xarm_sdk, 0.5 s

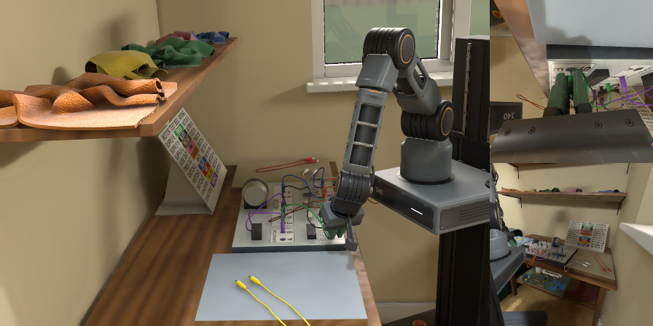R 395 69 68, -5 -55 -83, 100 -9 0, 10. Base. Camera 1025 1191 676, -32 -90 -31, -93 35 -6
arm.set_servo_cartesian([394.9, 69.2, 68.4, -179.8, 33.9, 85.0])
arm.set_gripper_position(88)
base.move(0.0, 0.0, 0.0)

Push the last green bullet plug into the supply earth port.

arm.set_servo_cartesian([394.9, 69.4, 59.5, -179.9, 33.7, 85.0])
arm.set_gripper_position(3)
